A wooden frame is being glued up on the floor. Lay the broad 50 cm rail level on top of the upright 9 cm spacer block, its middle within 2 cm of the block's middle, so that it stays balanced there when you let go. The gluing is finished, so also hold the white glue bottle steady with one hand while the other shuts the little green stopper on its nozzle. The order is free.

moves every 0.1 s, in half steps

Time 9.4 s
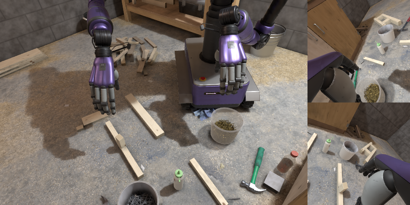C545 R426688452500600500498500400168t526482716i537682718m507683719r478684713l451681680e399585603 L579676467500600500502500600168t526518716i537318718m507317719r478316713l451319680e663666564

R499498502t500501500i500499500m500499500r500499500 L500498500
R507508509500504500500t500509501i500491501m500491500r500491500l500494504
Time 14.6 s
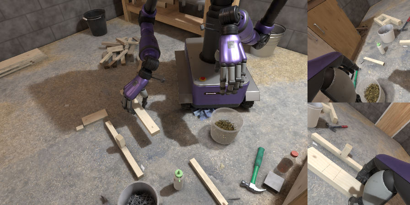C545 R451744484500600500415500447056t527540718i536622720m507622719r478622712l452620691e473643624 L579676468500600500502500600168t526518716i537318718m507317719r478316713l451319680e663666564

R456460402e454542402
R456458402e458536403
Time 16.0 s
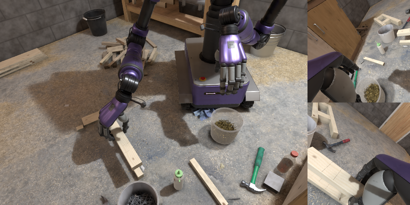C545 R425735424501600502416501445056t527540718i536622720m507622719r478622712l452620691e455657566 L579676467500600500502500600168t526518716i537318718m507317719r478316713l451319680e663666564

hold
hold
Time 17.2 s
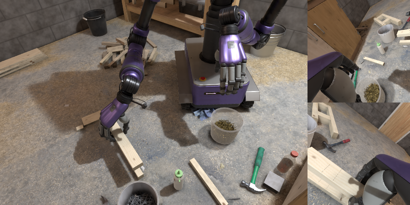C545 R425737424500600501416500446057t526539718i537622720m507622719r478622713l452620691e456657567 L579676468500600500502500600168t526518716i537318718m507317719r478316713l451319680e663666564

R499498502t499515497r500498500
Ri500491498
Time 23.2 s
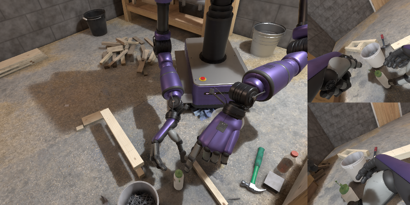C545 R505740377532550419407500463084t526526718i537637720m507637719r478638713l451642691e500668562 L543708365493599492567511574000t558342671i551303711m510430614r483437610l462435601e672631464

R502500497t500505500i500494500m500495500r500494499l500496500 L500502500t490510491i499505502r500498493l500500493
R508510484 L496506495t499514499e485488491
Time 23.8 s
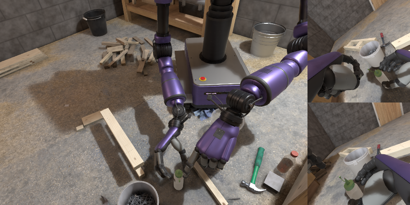C545 R510748365532549419407500463067t526534718i537626720m507628719r478628713l452634691e499668549 L540715361494600493567510574000t557363666i550308713m510429612r483434603l462435595e668626459

R514520464t500504500i500493500m500495500r500495500l500495500 L481536470e449450469
R508508484t500504500i500493500m500495500r500495500l500496500 L482538468e437450476
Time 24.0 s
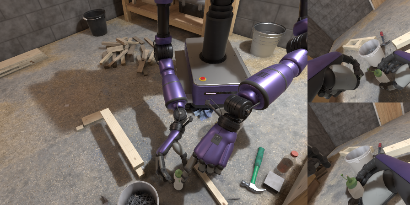C545 R511749362532549419407500463062t526535718i537623720m507626719r478626713l452631691e500668543 L538719359494600493567509573000t557364666i550308713m510429612r483434603l462435595e664620455

Rt500504500i500493500m500495500r500495500l500496500 L484540472e429458486
Rt500504500i500493500m500495500r500495500l500495500 L487542483e429474502
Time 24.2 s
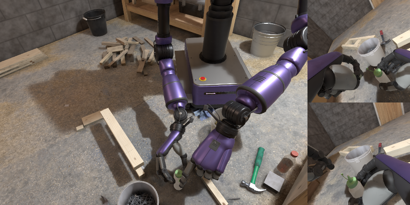C545 R511750362532550419407500463055t526538718i537617720m507622719r478621713l452628691e501668543 L536725355494600494567508573000t557364666i550308713m510429612r483434603l462435595e657614453

Rt500505500i500493500m500495500r500495500l500495500 L491542495e435496515
Rt500505500i500499499m500495500r500495500l500495500 L494538506e448510525
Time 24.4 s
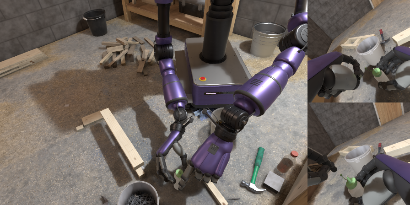C545 R511750362532550420407500463049t526540718i537614720m507619719r478618713l452625691e501668543 L535730354494600494567509573000t557364666i550308713m510429612r483434603l462435595e651613454

Rt500501500m500495500r500495500l500495500 L497534512e458516526
Rt500499500m500495500r500495500l500495500 L500526516e468516523
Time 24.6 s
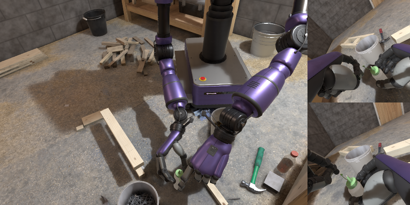C545 R511750362532550420407500463049t526541718i537616719m507617719r478615713l452622691e501668543 L534734355493600494567509574000t557364666i550308713m510429612r483434603l462435595e649614455

R500498500t500505499i500496499m500500499r500495500l500492500 L501516517497500501500e474512520
Rt501514498i499493499m500499499 L503506511e476508513
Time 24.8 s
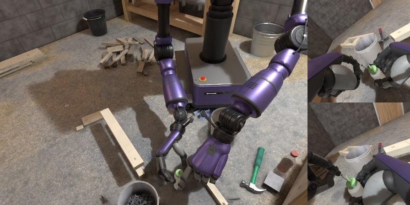C545 R511750362532550419407500463048t527542718i537614719m507617719r478612713l452617691e501668543 L534736356493599493567510573000t557364666i550308713m510429612r483434603l462435595e649615456

Rt501521496i499490498m500497499
Rt501521496i499489498m500495499
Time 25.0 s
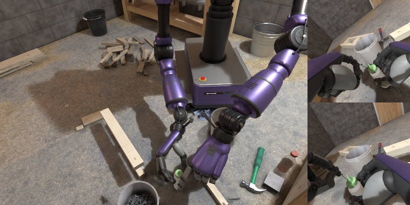C545 R511750362532550420407500463045t527545717i537615719m507617719r478611713l452615691e501668543 L534736356493599493567510573000t557364666i550308713m510429612r483434603l462435595e648616457

Ri500486497m500493498r500499500l500498500
Rm500492498r500498500
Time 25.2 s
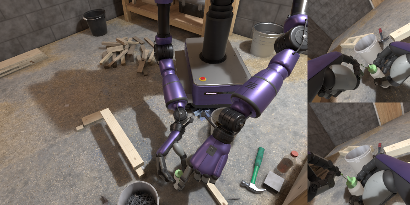C545 R511750362532550419407500463044t527545718i537615720m507617719r478611713l452614691e501668543 L534736356493599493567510573000t557364666i550308713m510429612r483434603l462435595e648616457

hold
Rm500493498 L502494508
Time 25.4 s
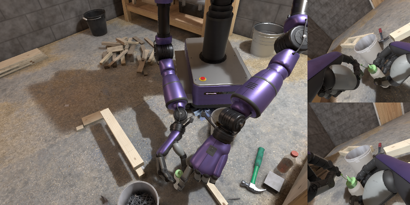C545 R511750362532550419407500463044t527545718i537614720m507616720r478609713l452613691e501668543 L534736356493599493567510573000t557364666i550308713m510429612r483434603l462435595e648616457

hold
hold
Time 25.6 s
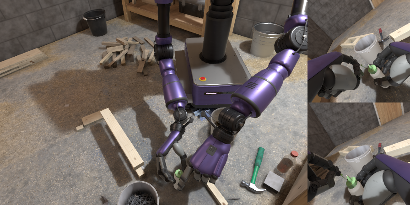C545 R511750362532550419407500463044t526545718i537614720m507616719r478609713l452613691e501668543 L534736356493599492567510573000t557364666i550308713m510429612r483434603l462435595e649616457

hold
L504496524
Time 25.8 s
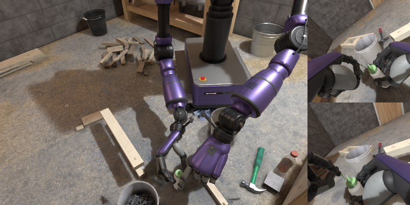C545 R511750362532550419407500463044t526545718i537614720m507616719r478609713l452613691e501668543 L534736357493599493567510573000t557364666i550308713m510429612r483434603l462435595e649616457

L505496538
L503488542
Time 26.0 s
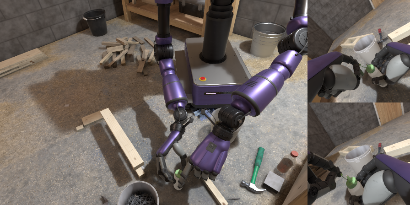C545 R511750362532550419407500463044t526545718i537614720m507616719r478609713l452613691e501668543 L535736360493599492567511574000t557364666i550308713m510429612r483434603l462435595e654618457

L502474536
L501468538i501501500
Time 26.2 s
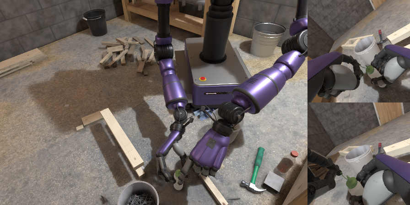C545 R511750362532550419407500463044t526545718i537614720m507616719r478609713l452613691e501668543 L535733362492599491566512574000t557364666i550308712m510429612r483434603l462435595e659621457

L501474540e518502497
L501486545e514504499
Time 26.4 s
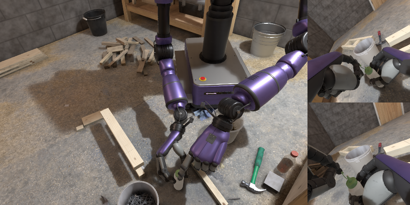C545 R511750362532550419407500463044t526545718i537614720m507616719r478609713l452613691e501668542 L535729367492599491566512574000t557364666i550308712m510429612r483434603l462435595e664622457

L502490543e511506502
L502492536e503504502
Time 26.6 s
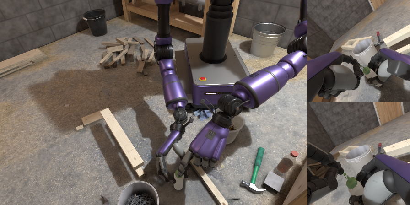C545 R511750362532550419407500463044t527545718i537614720m507616719r478609713l452613691e501668543 L535729372492599491566512574000t557364666i551308712m510429612r483434603l462435595e667623457

L499490525e496498500
L499494518e489496498
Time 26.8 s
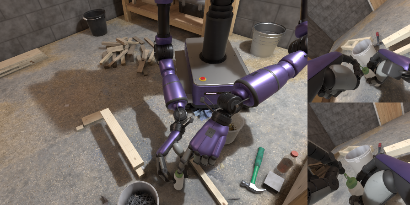C545 R511750362532550419407500463044t526545718i537614720m507616719r478609713l452613691e501668543 L535728373492599491567512574000t557364666i551308712m510429612r483434603l462435595e669624457

L500500516e487498502
L499506513e485500505
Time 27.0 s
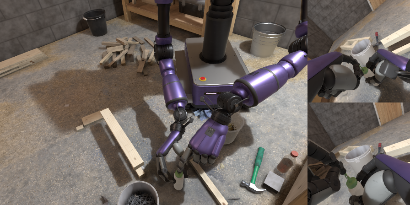C545 R511750362532550419407500463044t526545718i537614720m507616720r478609713l452613691e501668543 L535728375493599492567511574000t557364666i550307712m510429612r483434603l462435595e669624458

L501510510e484502504
L500512507501500498500e481502505
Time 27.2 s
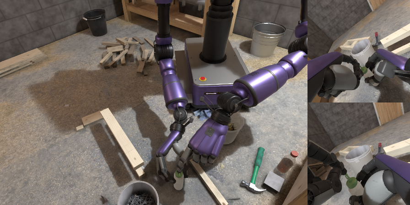C545 R511750362532550419407500463044t527545718i537614720m507616720r478609713l452613691e501668543 L535729375492599492567511574000t557364666i550306712m510429612r483434603l462435595e669624458

L501510505e482500503
L501508505i500502501
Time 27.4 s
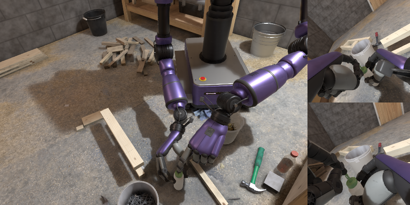C545 R511750362532550420407500463044t527545718i537614720m507616720r478609713l452613691e501668543 L535729375492599491566512574000t557364666i550306711m510429612r483434603l462435595e669625458

hold
Li500503502
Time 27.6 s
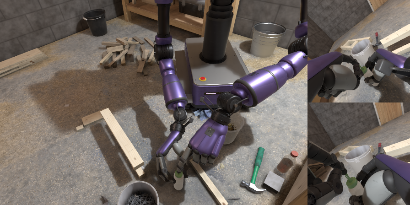C545 R511750362532550420407500463044t527545718i537614720m507616720r478609713l452613691e501668543 L535729375491599491566512574000t557364666i550305711m510429612r483434603l462435595e670625459

Li500504502
Rt501514497i499490497m501495498 L502502504
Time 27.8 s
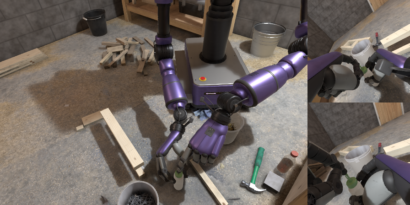C545 R511750362532550420407500463044t527545718i537614720m507616720r478609713l452613691e501668543 L535729375491599491566513574000t557364666i550306712m510429612r483434603l462435595e670625459

Rt500505499i500497499m500498499 L501486505
Rt500499500i500501500m500501500r500501500l500501500 L504464505i500504501e496474479
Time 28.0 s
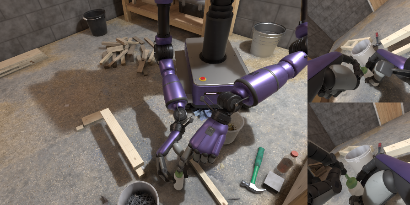C545 R511750362532550420407500463045t527544718i537615720m507617719r478609713l452613691e501668543 L535728376492599491566512574000t557364666i550308713m510429612r483434603l462435595e670625458

Rt500498500i500502500m500502500r500503500l500503500 L513440510i500504501e519466472
Rt500497500i500503500m500503500r500504500l500504500 L527426514i500499499e540470473
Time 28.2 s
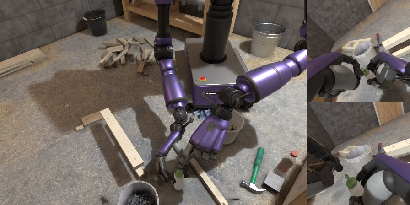C545 R511750362532550419407500463048t527543718i537616720m507618720r478610713l452614691e501668543 L536723376492599491566512574000t557364666i550310713m510429612r483434603l462435595e674623456

Rt500496500i500504500m500504500r500505500l500505500 L547432526e561480480
R499498502t500489500i500514500m500511500r500514500l500517500 L563444535e574486486
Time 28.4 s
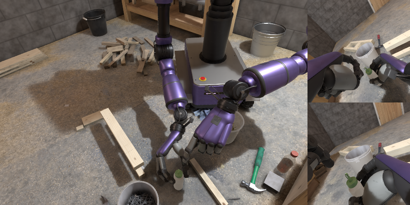C545 R511750362532550419407500463052t526541718i537618720m507620720r478613713l452617691e501668543 L541715379492599490566513574000t557364666i550309712m510429612r483434603l462435595e682621454

Rt500483500i500520500m500518500r500525500l501522500 L571448538i500499500e580486492
R498494503t500479500i500523500m500518500r501522501l500527500 L571448538e577482492
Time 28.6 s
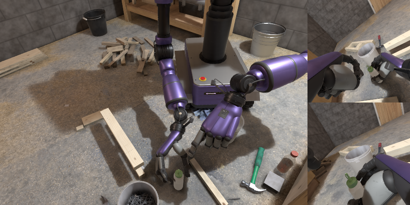C545 R511750362532550419407500463079t526529718i537634720m507633720r478631713l452635692e501668543 L550707384491599489566514574000t557364666i550308712m510429612r483434603l462435595e692621454

R495482513t500487500m500516500r500518500 L566450537e568478492
R491470527r500511500 L561456534e558476493
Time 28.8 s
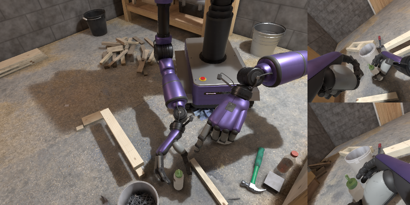C545 R510748364532550420407500463098t526519718i537644720m507643720r478641713l452647692e501668544 L557702388491599490566514574000t557364666i550308712m510429612r483434603l462435595e702620455

R484454542l500503499 L549464527e542478492
R479440550 L535474519e526480492
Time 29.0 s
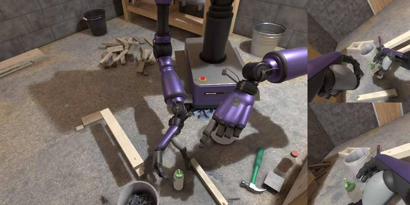C545 R509743369531551420407500464100t526519718i537644720m507645720r478645713l452648691e499668551 L562699390491599490566513574000t557364666i550308712m510429612r483434603l462435595e708619455

R474436559 L520486510
R474434559 L507494504
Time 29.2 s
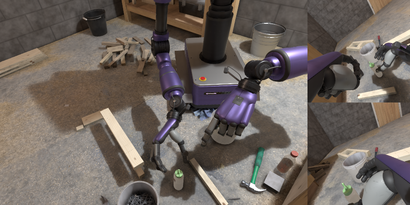C545 R506736375531552420407501464100t526519718i537644720m507645720r478646713l451649691e496668559 L564698391492599491567512574000t557364666i550308712m510429612r483434603l462435595e711618455

R475434557e457492560
R478438552
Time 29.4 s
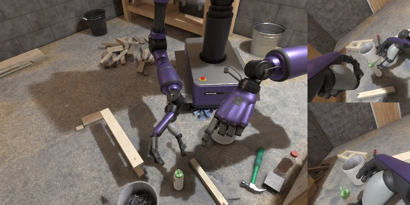C545 R503729382531552420407500464100t526519718i537644720m507645720r478646713l451649691e491667567 L564698391493599492567511574000t557364666i550308712m510429612r483434603l462435595e710617454

R480452541
R484466530
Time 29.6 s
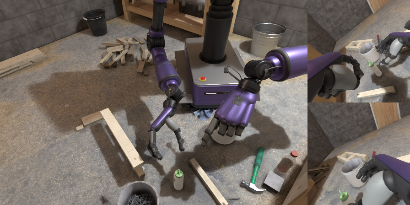C545 R502725386531552420407500464100t526519718i537645720m507645720r478646713l451649691e487666573 L564698391493599492567510574000t557364666i550308712m510429612r483434603l462435595e710617454

R491482515
hold
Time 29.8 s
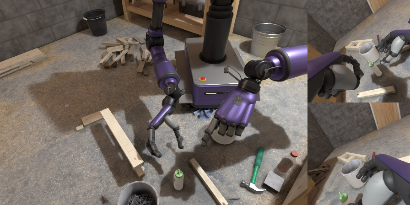C545 R501723387532551420407500463100t526519718i537645720m507645720r478646713l451649691e486665575 L564698391493599492567510574000t557364666i550308712m510429612r483434603l462435595e710617454

hold
hold
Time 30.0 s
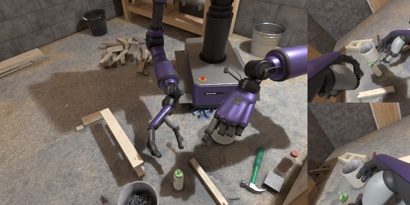C545 R501723387532550420407500463100t526519718i537645720m507645720r478646713l451649691e486665575 L564698391493599492567510574000t557364666i550308712m510429612r483434603l462435595e710617454

hold
hold
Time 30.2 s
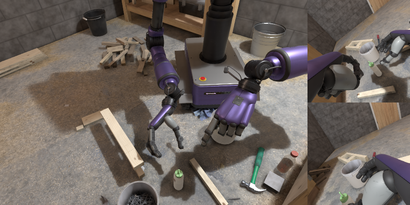C545 R501723387532550420407500463100t526519718i537645720m507645720r478646713l451649691e486665575 L564698391493599492567510574000t557364666i550308712m510429612r483434603l462435595e710617454

R499498502 Lt500503503i499500500m500501501
Lt498526526i496502502m500503521r499501504l501501502
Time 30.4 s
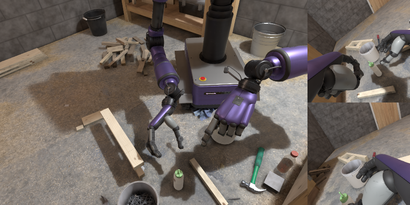C545 R501723387532550420407500463100t526519718i537645720m507645720r478646713l451649691e486665575 L564698391493599492567510574000t557365668i550308712m510430613r483434603l462435595e710617454

Lt488579553i491506504m499483570r499502548l503510520
Lt480622550i489503503m498427599r496457599l499490570
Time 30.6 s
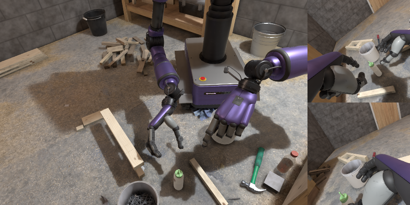C545 R501723387532550420407500463100t526519718i537645720m507645720r478646713l451649691e486665575 L564698391493599492567510574017t552412708i544311715m509427661r483441632l464442608e710617454

Lt478612526i491508504m498390580r494400601l492431591
Lt480572502m498408536r496384557l485379559
